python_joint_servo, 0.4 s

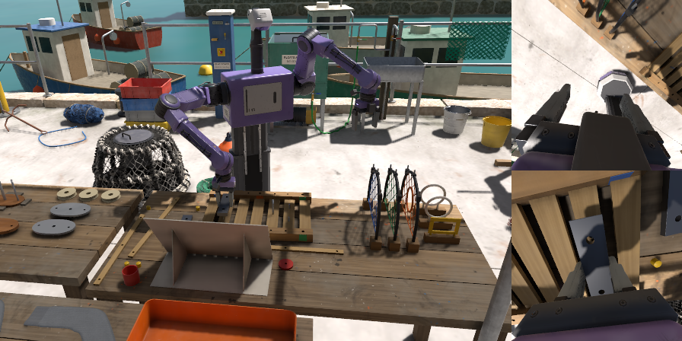R joints 106 57 43 105 72 65 52, 461 -306 73, 0 0 -100, -42 -91 0, 44. L joints 153 -13 -27 100 46 -74 -12, 491 350 347, 0 0 -100, 0 -100 0, 94. Torso joints 830. Base. Camera 1963 -664 1033, -84 28 -46, 33 94 -2
right.servo_j([1.852, 0.991, 0.743, 1.838, 1.260, 1.130, 0.909])
right.gripper.move(0.044)
left.servo_j([2.667, -0.228, -0.477, 1.750, 0.811, -1.285, -0.215])
left.gripper.move(0.094)
torso.move(0.830)
base.move(0.000, 0.000, 0.000)

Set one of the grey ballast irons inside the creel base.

right.servo_j([1.820, 0.981, 0.750, 1.820, 1.267, 1.101, 0.916])
right.gripper.move(0.033)
left.servo_j([2.668, -0.227, -0.478, 1.753, 0.811, -1.283, -0.218])
